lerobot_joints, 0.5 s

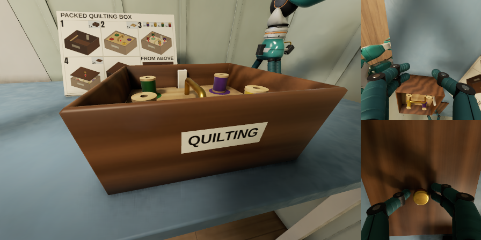R joints 78 97 -69 88 -80 74 25, 474 -515 32, -1 -1 -100, -97 25 0, 42, tips 0 -30 146, 12 29 146, -12 29 147. L joints 85 72 -33 115 -73 100 56, 434 187 190, -5 -26 -97, 99 -16 0, 44, tips 0 31 146, 12 -30 147, -12 -30 147. Torso joints 407. Base. Head -25 32. Camera 180 -38 158, 77 -37 -52, -43 -90 0
{"right_j1.pos": 78.5, "right_j2.pos": 96.7, "right_j3.pos": -69.3, "right_j4.pos": 88.2, "right_j5.pos": -80.1, "right_j6.pos": 73.9, "right_j7.pos": 25.4, "right_grip.pos": 33, "right_thumb_x.pos": 0.0, "right_thumb_y.pos": -30.1, "right_thumb_z.pos": 145.7, "right_index_x.pos": 11.5, "right_index_y.pos": 28.8, "right_index_z.pos": 146.4, "right_middle_x.pos": -11.5, "right_middle_y.pos": 28.7, "right_middle_z.pos": 146.7, "left_j1.pos": 84.9, "left_j2.pos": 71.6, "left_j3.pos": -33.4, "left_j4.pos": 114.7, "left_j5.pos": -73.4, "left_j6.pos": 100.4, "left_j7.pos": 56.2, "left_grip.pos": 35, "left_thumb_x.pos": 0.0, "left_thumb_y.pos": 31.0, "left_thumb_z.pos": 145.9, "left_index_x.pos": 11.5, "left_index_y.pos": -30.1, "left_index_z.pos": 146.6, "left_middle_x.pos": -11.5, "left_middle_y.pos": -30.2, "left_middle_z.pos": 146.7, "t1.pos": 407.4, "forward.pos": 0.0, "left.pos": 0.0, "turn_left.pos": 0.0, "pan.pos": -25.4, "tilt.pos": 31.5}

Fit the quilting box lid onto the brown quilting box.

{"right_j1.pos": 78.4, "right_j2.pos": 96.6, "right_j3.pos": -69.3, "right_j4.pos": 88.2, "right_j5.pos": -80.2, "right_j6.pos": 73.8, "right_j7.pos": 25.4, "right_grip.pos": 18, "right_thumb_x.pos": 0.0, "right_thumb_y.pos": -19.1, "right_thumb_z.pos": 145.8, "right_index_x.pos": 11.5, "right_index_y.pos": 20.3, "right_index_z.pos": 146.4, "right_middle_x.pos": -11.5, "right_middle_y.pos": 19.4, "right_middle_z.pos": 146.6, "left_j1.pos": 85.0, "left_j2.pos": 71.6, "left_j3.pos": -33.4, "left_j4.pos": 114.7, "left_j5.pos": -73.4, "left_j6.pos": 100.5, "left_j7.pos": 56.3, "left_grip.pos": 35, "left_thumb_x.pos": 0.0, "left_thumb_y.pos": 31.0, "left_thumb_z.pos": 145.7, "left_index_x.pos": 11.5, "left_index_y.pos": -29.7, "left_index_z.pos": 146.5, "left_middle_x.pos": -11.5, "left_middle_y.pos": -30.3, "left_middle_z.pos": 146.8, "t1.pos": 407.3, "forward.pos": 0.0, "left.pos": 0.1, "turn_left.pos": 0.0, "pan.pos": -25.3, "tilt.pos": 31.5}
